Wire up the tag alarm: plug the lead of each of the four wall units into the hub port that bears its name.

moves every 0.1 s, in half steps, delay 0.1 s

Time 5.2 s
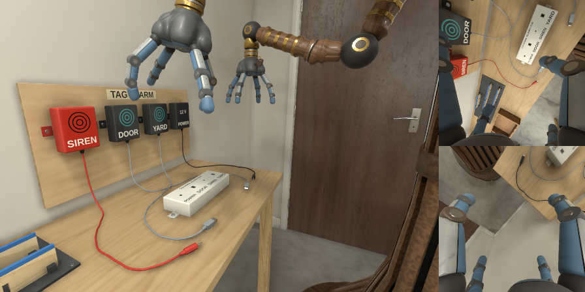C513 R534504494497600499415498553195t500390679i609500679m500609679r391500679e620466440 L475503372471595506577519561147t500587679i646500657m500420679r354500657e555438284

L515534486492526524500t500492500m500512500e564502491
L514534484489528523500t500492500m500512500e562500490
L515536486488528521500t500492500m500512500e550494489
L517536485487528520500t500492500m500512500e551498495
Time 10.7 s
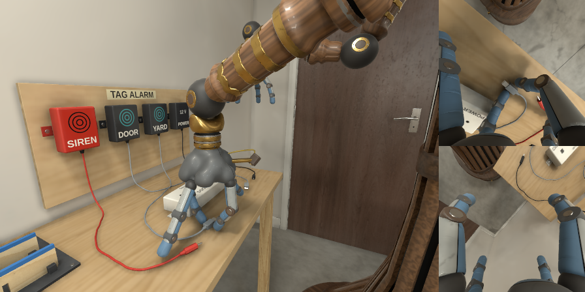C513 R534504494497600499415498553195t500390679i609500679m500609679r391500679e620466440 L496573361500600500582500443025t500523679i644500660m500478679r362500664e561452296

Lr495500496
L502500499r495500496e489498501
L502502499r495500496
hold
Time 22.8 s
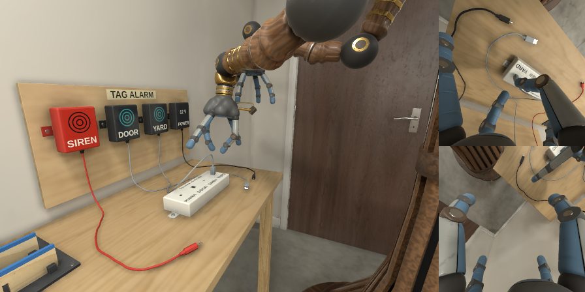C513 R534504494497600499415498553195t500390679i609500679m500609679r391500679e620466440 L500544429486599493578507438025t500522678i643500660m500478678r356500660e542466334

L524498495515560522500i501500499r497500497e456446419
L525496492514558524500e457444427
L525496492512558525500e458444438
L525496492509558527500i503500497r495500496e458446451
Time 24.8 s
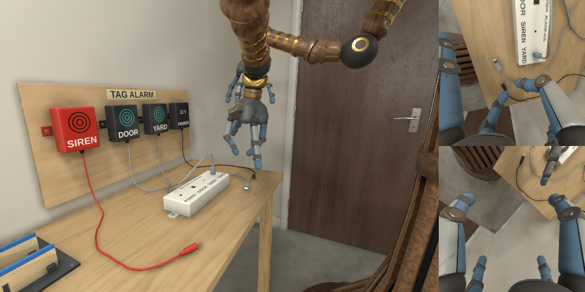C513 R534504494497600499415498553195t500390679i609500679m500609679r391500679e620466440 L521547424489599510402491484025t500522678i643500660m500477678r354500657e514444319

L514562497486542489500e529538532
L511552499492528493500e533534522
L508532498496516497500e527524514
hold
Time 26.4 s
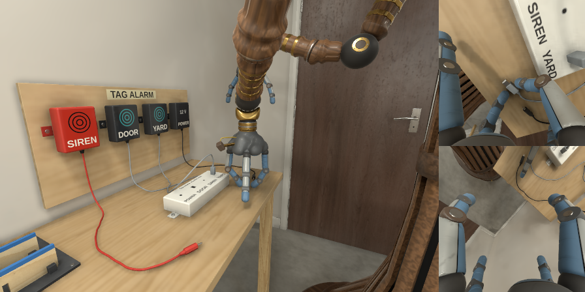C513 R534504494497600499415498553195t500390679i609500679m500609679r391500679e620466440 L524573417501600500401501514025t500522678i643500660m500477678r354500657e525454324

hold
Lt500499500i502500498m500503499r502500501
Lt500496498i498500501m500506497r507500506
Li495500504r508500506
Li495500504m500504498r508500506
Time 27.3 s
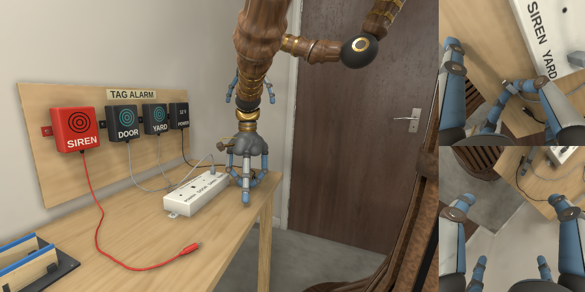C513 R534504494497600499415498553195t500390679i609500679m500609679r391500679e620466440 L524573417500600500401500514016t500518678i635500667m500482677r361500663e525455324

Lt500496501m500504501
Lt500496500m500505500r498500499
L502500499t500497500m500506500
Lt500497498i505500495m500505497r501500501
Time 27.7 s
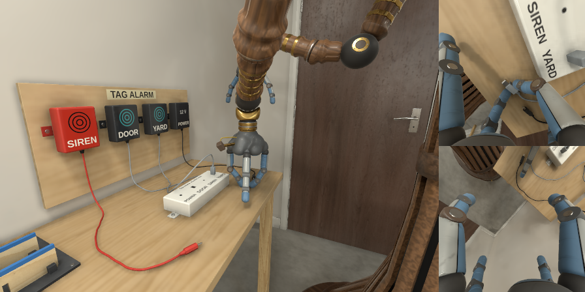C513 R534504494497600499415498553195t500390679i609500679m500609679r391500679e620466440 L524573417500600500401500514013t500516680i640500663m500484680r354500657e525454324

Lt500494496i502500499m500507495r507500506
Li498500501r507500506
Lt500493497i496500503m500509496r508500506
Li494500504r508500506
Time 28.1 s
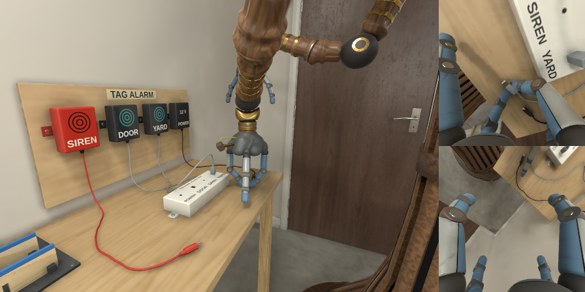C513 R534504494497600499415498553195t500390679i609500679m500609679r391500679e620466440 L524573417501600500401501514012t500515678i639500664m500484679r359500662e525455324

Li492500506r508500506
L502496499i492500505r508500505
L501478497500498500500i493500504r508500505
L498452496500494500500r508500505
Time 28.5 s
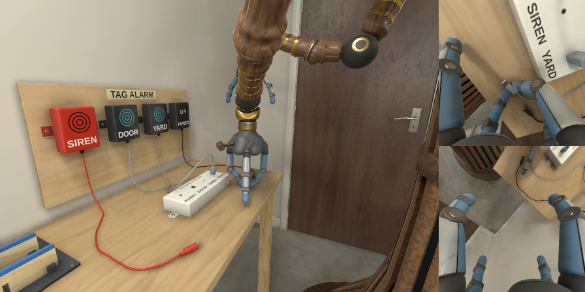C513 R534504494497600499415498553195t500390679i609500679m500609679r391500679e620466440 L524572417500600500401500514011t500515679i630500670m500484680r369500669e524454324

L489422487500484500500i496500502
L480400478498472501500
L471392468498460501500
L465400461500452500500r499500499
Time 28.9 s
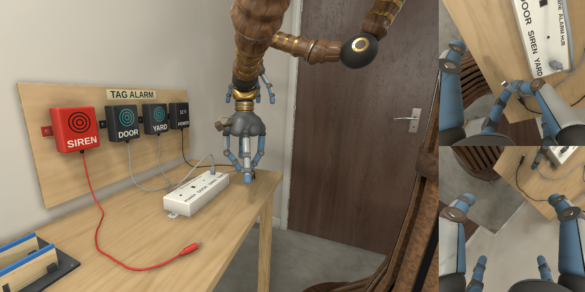C513 R534504494497600499415498553195t500390679i609500679m500609679r391500679e620466440 L520554413500600500400500498011t500515679i626500672m500484680r375500673e524450317

L457432454500442500500
L451468451500436500500i501500500
L448490450499434498500
L450498449497432499500e552512483
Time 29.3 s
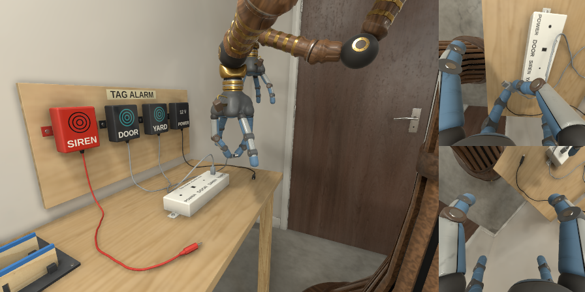C513 R534504494497600499415498553195t500390679i609500679m500609679r391500679e620466440 L510542403500600500410500456011t500515679i626500672m500484680r374500672e534448305

L450506449498432501500
L451516451499438503500
L463544460498452501500
L475570472500466500500
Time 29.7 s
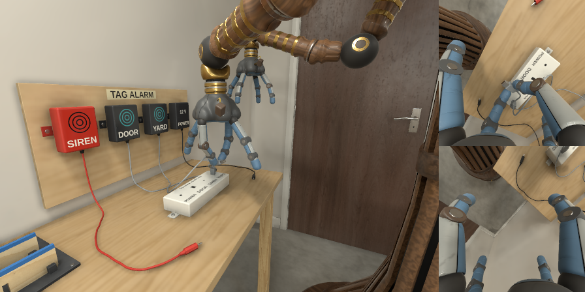C513 R534504494497600499415498553195t500390679i609500679m500609679r391500679e620465440 L499545392501600500442500419011t500515679i626500672m500484680r374500672e546452302

L486580485501478502500
L493574490499488503500
L498552496
L502530499501498502500
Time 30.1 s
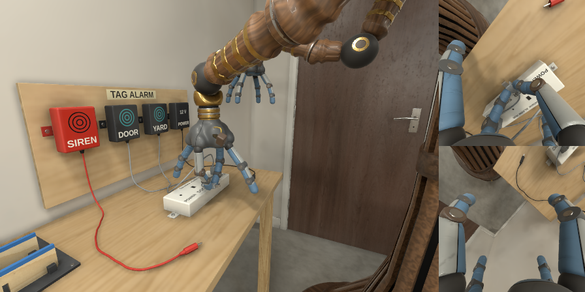C513 R534504494497600499415498553195t500390679i609500679m500609679r391500679e620465440 L495562389501600500454500411011t500515679i626500672m500484680r374500672e551457307

L502520499
L500518500
L498516501
L496514502t500495498m497509495
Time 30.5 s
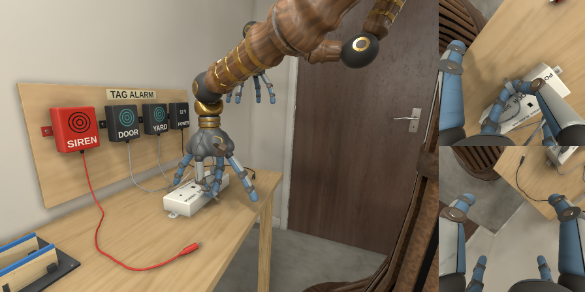C513 R534504494497600499415498553195t500390679i609500679m500609679r391500679e620465440 L496566389501600500455501411011t500515679i626500672m502484680r374500672e551458309

L497508504
hold
hold
L500498500
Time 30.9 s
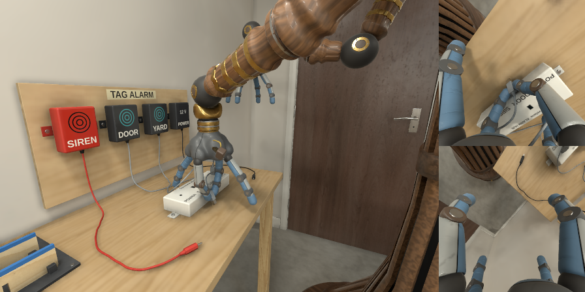C513 R534504494497600499415498553195t500390679i609500679m500609679r391500679e620465440 L495568389501600500455501411011t500515680i626500672m501484680r374500672e551459311

L499498503
L499498503
hold
Lm496508496
hold
Lt501492496i501500499m496511495r498500499
Lt501487492m496519489r499500500
L500494500t501481488i498500501m496527482r502500501
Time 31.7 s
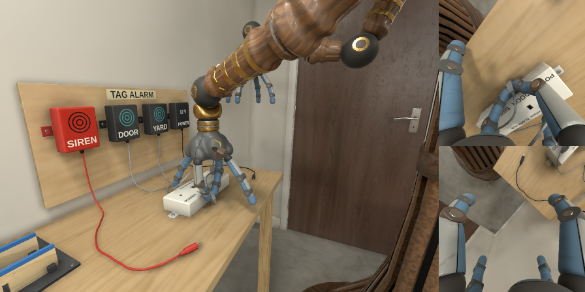C513 R534504494497600499415498553195t500390679i609500679m500609679r391500679e620465440 L495568389501600500455500411011t500515680i626500672m501484680r374500672e551459311

L505478497t501480488i494500503m496528482r507500504
L512456496500502500500t501481488i492500504m496528481r508500504
L508434498502506499500t501481489i493500504r507500504
L502428499504516498500t501482489i495500503r505500503e478474469
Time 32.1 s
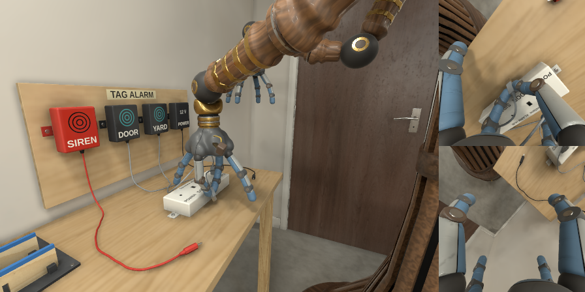C513 R534504494497600499415498553195t500390679i609500679m500609679r391500679e620465440 L495564389501600500454501411010t500514679i622500674m500485679r378500674e551458309

L487452506512534496500
L472482511517552494500
L467498514520560495500t501481489i498500500m500528482r502500500
L466500517523562497500
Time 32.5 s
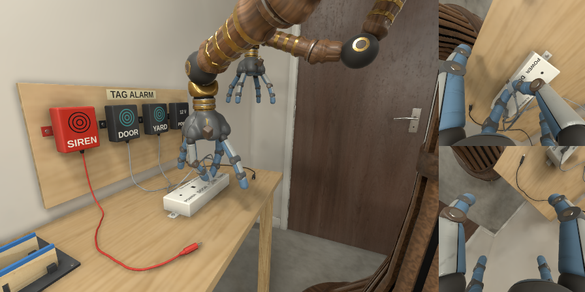C513 R534504494497600499415498553195t500390679i609500679m500609679r391500679e620466440 L493554391504600507435508425010t500514679i617500677m499485679r383500677e544451303

L468500516524560499500
L470500512525560501500
L479498508523560506500
L487498504521560510500t500481488m501528482
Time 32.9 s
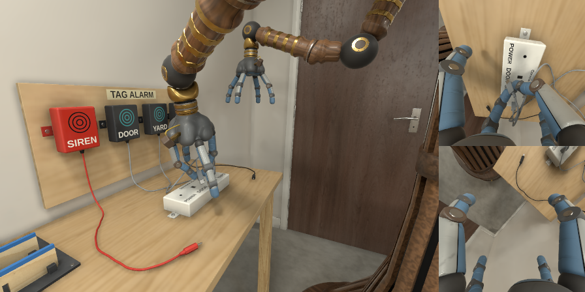C513 R534504494497600499415498553195t500390679i609500679m500609679r391500679e620466440 L485555394512597520408518464010t500514679i616500677m499485679r385500677e531444301

L493500504520560513500
L496502502518560514500
L496502502518558514500
L496500500518554514500
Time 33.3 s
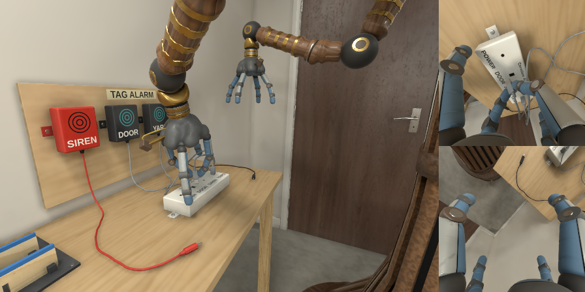C513 R534504494497600499415498553195t500390679i609500679m500609679r391500679e620466440 L483555396515595528401512511010t500514679i616500677m500485679r384500677e524438300

L498500501514542511500
L500498500509530509500
L503498501505516506500
hold
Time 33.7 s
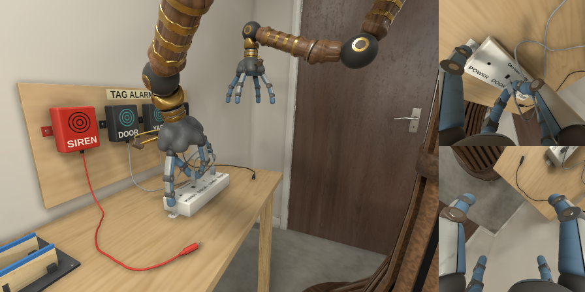C513 R534504494497600499415498553195t500390679i609500679m500609679r391500679e620466440 L482555396517593532410501544010t500514679i616500677m500485679r384500677e520435300

hold
hold
hold
L502504499502502499500
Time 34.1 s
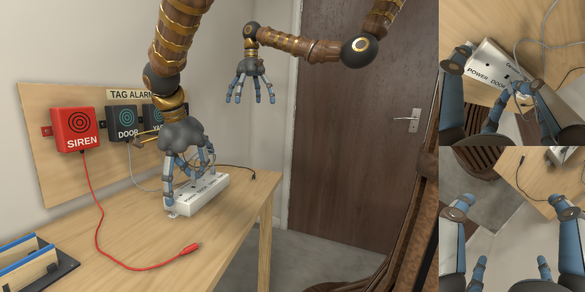C513 R534504494497600499415498553195t500390679i609500679m500609679r391500679e620466440 L482555396516593533411500545010t500514679i616500677m500485679r384500677e521435300

L501510497
L502510499
L504508498500502500500
L504506500
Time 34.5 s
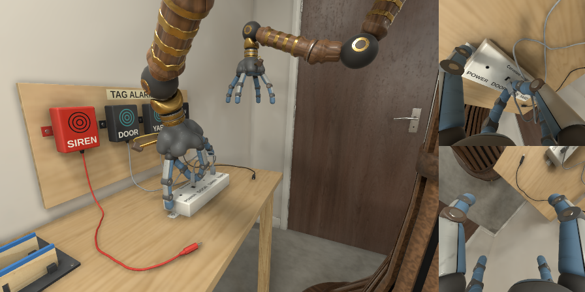C513 R534504494497600499415498553195t500390679i609500679m500609679r391500679e620466440 L481558396518592534411500546010t500514679i616500677m500485679r384500676e521436301

L503506501
L502504499
L504502498
hold
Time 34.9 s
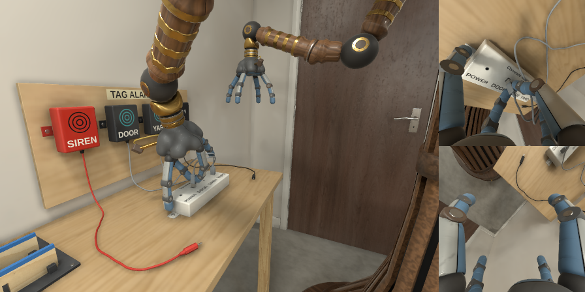C513 R534504494497600499415498553195t500390679i609500679m500609679r391500679e620466440 L481559396518592534412500547009t500514679i616500677m500485679r384500676e520436301

hold
L504502500
L504504500
hold
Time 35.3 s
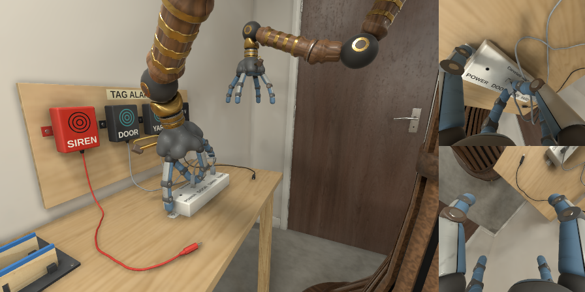C513 R534504494497600499415498553195t500390679i609500679m500609679r391500679e620466440 L481559396518592534412500547009t500514679i616500677m500485679r384500676e521437301

hold
L504504498t500483489m500526483
Lt500485491i500500501m499523486r501500501
L503504496t500486492m500521487
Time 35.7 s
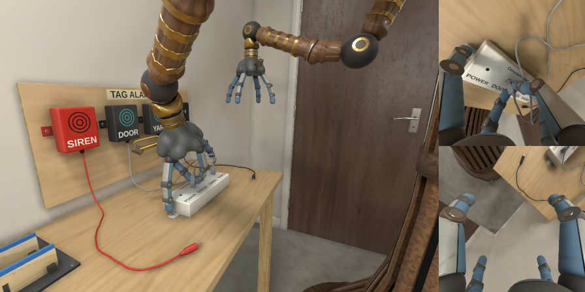C513 R534504494497600499415498553195t500390679i609500679m500609679r391500679e620466440 L481559396518592534412500547009t500514679i616500677m500485679r384500676e521437302

Lt500487493m500519489
Lt500488493i499500500m500518489
Lt500488494m500518490
Lt500489494m500517491
hold
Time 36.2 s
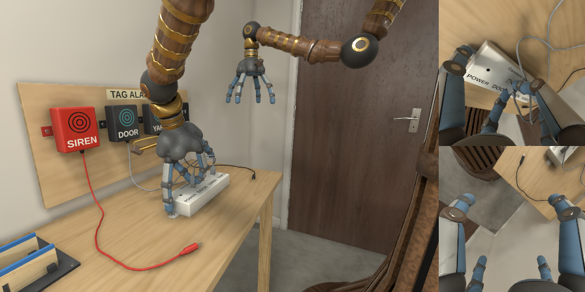C513 R534504494497600499415498553195t500390679i609500679m500609679r391500679e620466440 L481559396518592534412500547010t500514679i615500677m500485679r384500677e521437301

Lm500516491
Lt500486491i503500499m500521487r498500499
Lt500475483i506500497m500537473r494500497
L502502499t500464471i505500498m500550454r496500498
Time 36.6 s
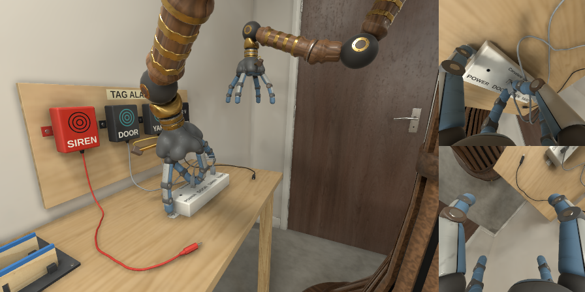C513 R534504494497600499415498553195t500390679i609500679m500609679r391500679e620466440 L481560396518592534412500547010t500514679i616500677m500484680r384500677e521437302

L502504499t500463471i501500500m500551453r499500500
L504508498i498500501r502500501
L504512498i496500502r503500502
L504514498m500551453r504500501
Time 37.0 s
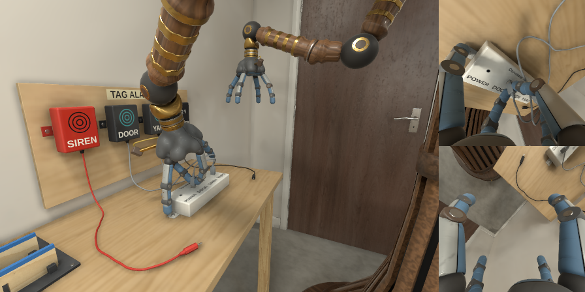C513 R534504494497600499415498553195t500390679i609500679m500609679r391500679e620466440 L481560396518592534412500547008t500513678i619500676m500485679r380500675e521437302

L504516498
L504520500
L504520500
L504520500
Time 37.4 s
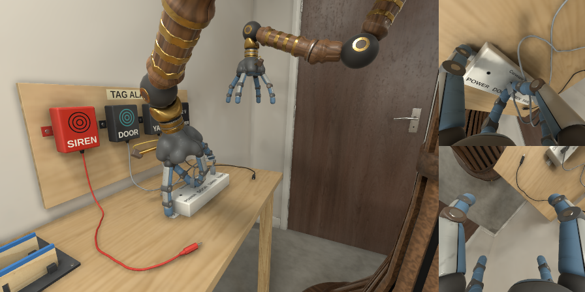C513 R534504494497600499415498553195t500390679i609500679m500609679r391500679e620465440 L481562396518592534412500547008t500513678i617500677m500485679r384500676e521438303

hold
hold
hold
hold
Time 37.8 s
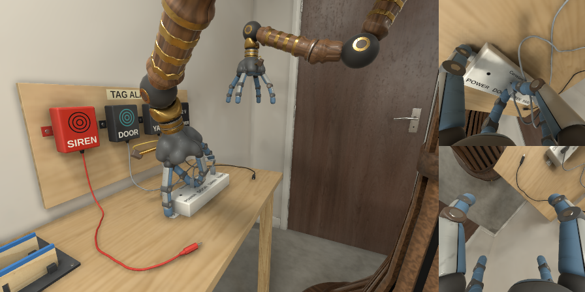C513 R534504494497600499415498553195t500390679i609500679m500609679r391500679e620465440 L481562395518592534412500547008t500513678i617500677m499485679r384500676e521438303

hold
L506512499
L506506499
L506500499
L506496499
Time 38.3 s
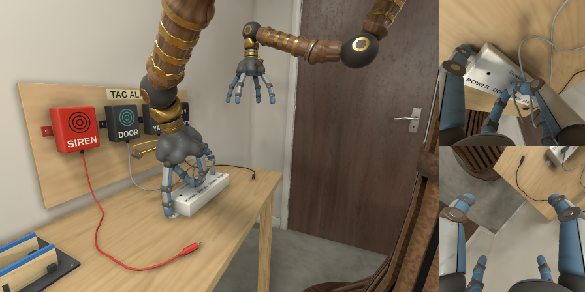C513 R534504494497600499415498553195t500390679i609500679m500609679r391500679e619465440 L481562395518592534412500547008t500513678i617500677m500485679r384501676e521438303

L504496500
L504496500
hold
hold
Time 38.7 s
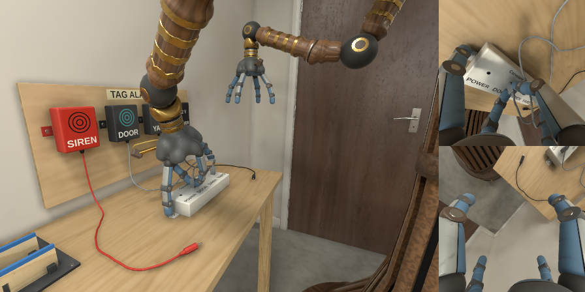C513 R534504494497600499415498553195t500390679i609500679m500609679r391500679e620466440 L481562396518593533412500547008t500513678i617500677m500485679r384501676e521438302

L504496500
hold
L504496500500500500500t500464472i499500500m500550454r500499501
Lt500473480i507500496m500540468r492499497
Lt500491493i517500491m499517489r481499490
Lt500504500i522500486m499498499r478499487
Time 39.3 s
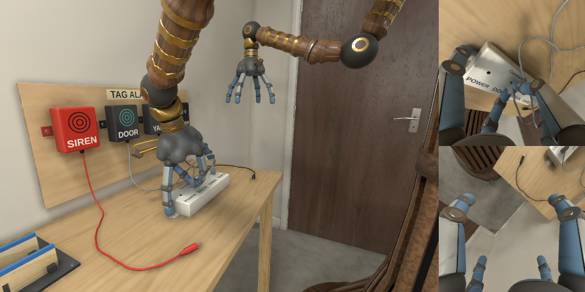C513 R534504494497600499415498553195t500390679i609500679m500609679r391500679e620466440 L481561396518593534411500546008t500513678i617500676m501485679r383501676e521438302

Lt500506501i520500487m499495500r479499486
Lt500505501i515500489m499495500r481500485
L502494499t500505501i509500492m500495501r489500490
L499474494495500503500t500507500m500492501r495500496
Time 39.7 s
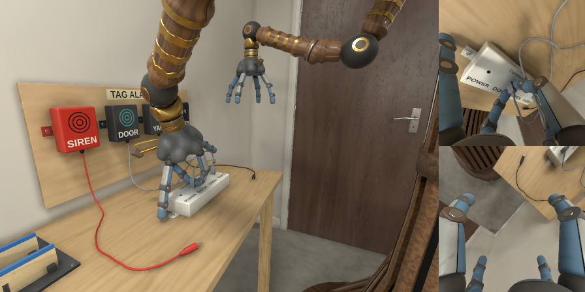C513 R534504494497600499415498553195t500390679i609500679m500609679r391500679e620466440 L481561396518593534412500547018t500519679i642500661m500482678r358500661e521438302

L499448489489500505500i503500497m500494500
L506422481477500512500r501500501e492464470
L520406477467500519500t500501500i505500496e522490471
L556416483465500519500i505500496e541514480
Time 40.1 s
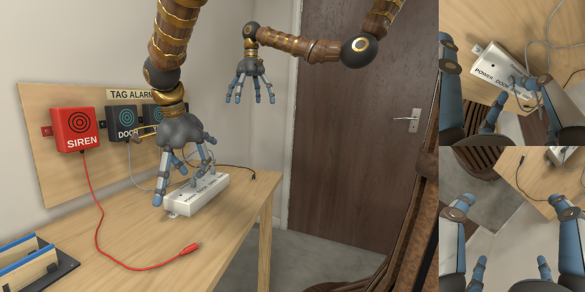C513 R534504494497600499415498553195t500390679i609500679m500609679r391500679e620465440 L481551393514596525411500547031t500526679i642500661m500475679r353500657e520432298

L589438496470500515500i503500497e556540497
L582460504477500512500e543538506
L558476505484500508500e516520510
L530490501i503500497e500506509
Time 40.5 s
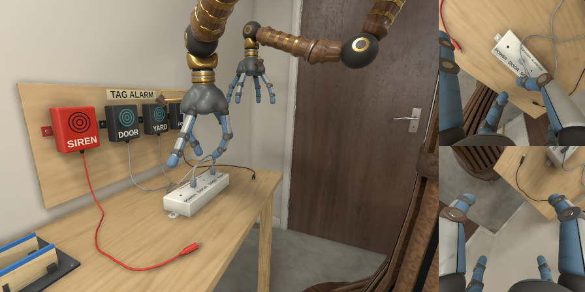C513 R534504494497600499415498553195t500390679i609500679m500609679r391500679e620466440 L495537390501600504411499546032t500526679i644500659m500474679r354500658e531437294

hold
hold
L504498500
Lm500499500
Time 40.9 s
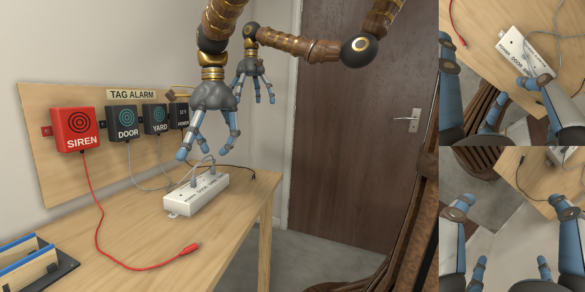C513 R534504494497600499415498553195t500390679i609500679m500609679r391500679e620465440 L498536390500600500411500546032t500526679i644500660m500474679r354500658e531438295

L504498500498500501500t500512504m500488504
L504498500t500539508m500461508
L503498501t500562505m500434504
Lt500563498m500429497
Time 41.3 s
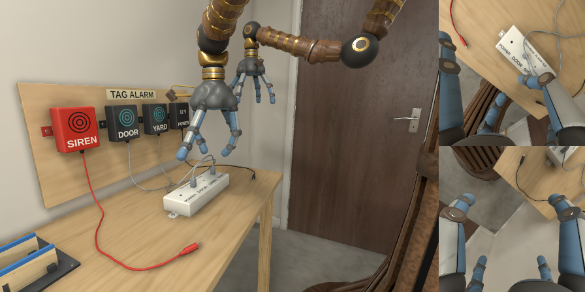C513 R534504494497600499415498553195t500390679i609500679m500609679r391500679e620465440 L498536390500600500411500546058t500540684i644500660m500462683r354500658e531438295

Lt500548492m500449492
Lt500527493
hold
hold
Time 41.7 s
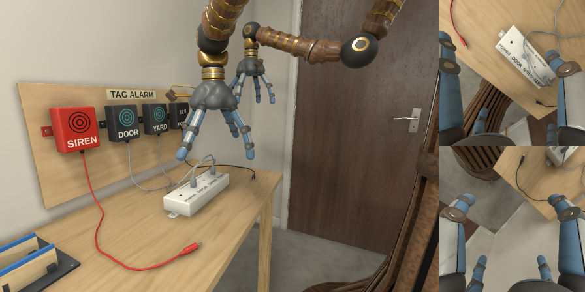C513 R534504494497600499415498553195t500390679i609500679m500609679r391500679e620465440 L498536390500600500411500546189t500604681i644500660m500395681r354500658e531438295

hold
Lt500499500
L503500496501496502500t500488500i502500498m500506500
L503502492501490506500t500487500m500512500
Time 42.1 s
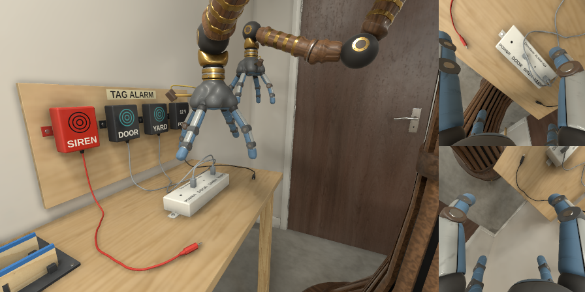C513 R534504494497600499415498553195t500390679i609500679m500609679r391500679e620465440 L498536390500600500411500546195t500611679i644500660m500390679r354500658e531438295

L502504486504480512500t500489499m500512500
L501504479505470515500t500493500i503500497m500512500
L500506473505464520500t500494500m500512500
L499508471507460523500t500495500m500512500
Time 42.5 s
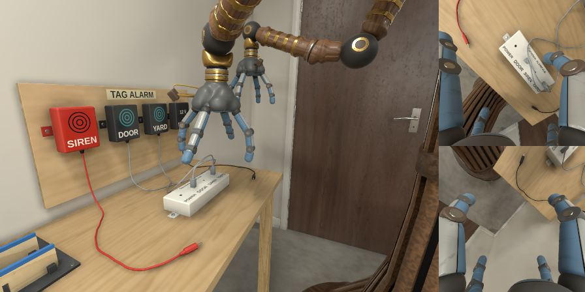C513 R534504494497600499415498553195t500390679i609500679m500609679r391500679e620465440 L497537388492600501406492533173t500597679i643500661m500404679r354500658e538440292

L497510472512458523500t500495500m500512500
L498510470513458522500t500493500m500512500
L498510470513460522500t500492500m500512500
L498510470515460522500t500492500m500512500
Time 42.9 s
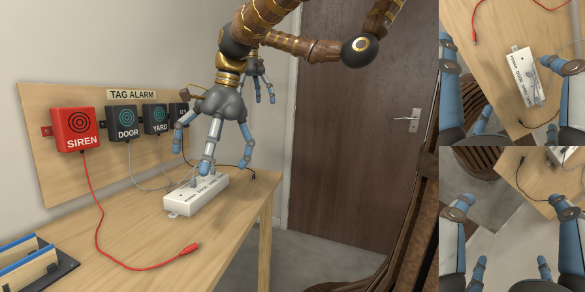C513 R534504494497600499415498553195t500390679i609500679m500609679r391500679e620465440 L496539381475597504403475501152t500590679i642500661m500418679r354500658e557443288

L498510470518460522500t500492500m500512500
L498510470520460522500t500492500m500512500
L498510470520460519500t500491500m500512500
L497510468523460515500t500491500m500512500
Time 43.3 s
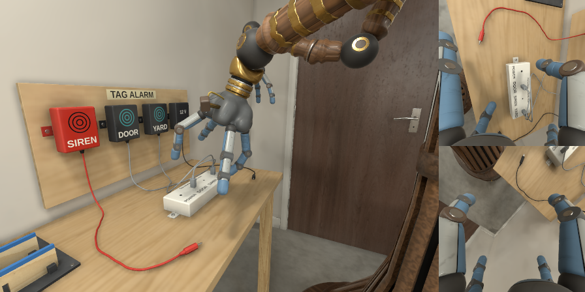C513 R534504494497600499415498553195t500390679i609500679m500609679r391500679e620465440 L494541376460592506411463472130t500580679i642500661m500431679r354500658e578446288

L497510468523460511500t500492500m500512500
L495510467524458508500t500489500m500512500
L493508468525458505500t500488500m500512499
L495510467525460501500t500488500m500512494
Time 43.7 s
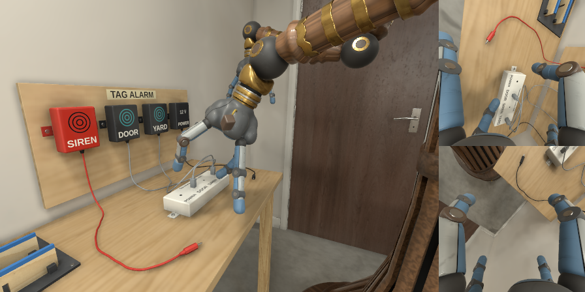C513 R534504494497600499415498553195t500390679i609500679m500609679r391500679e619465440 L492544368449586507432464436102t500568679i642500661m500446679r354500658e595448292

L495508467525460497500t500488500m500512490
L494506465525458492500t500487500m500511488e534514528
L493506468523458488500t500487497m500512489e523516529
L493506468522460485500t500487491m500511493e509518527
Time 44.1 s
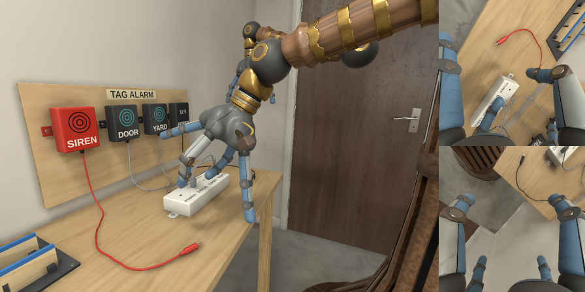C513 R534504494497600499415498553195t500390679i609500679m500609679r391500679e619465440 L490546361449586507455480413071t500552679i642500661m500462670r354500658e606450298

L493506468518460482500t500488488m500511497
L494506470516460479500t500489487m500506499
L492504470515460477500t500488492m500505500
L492504470513460476500m500505500
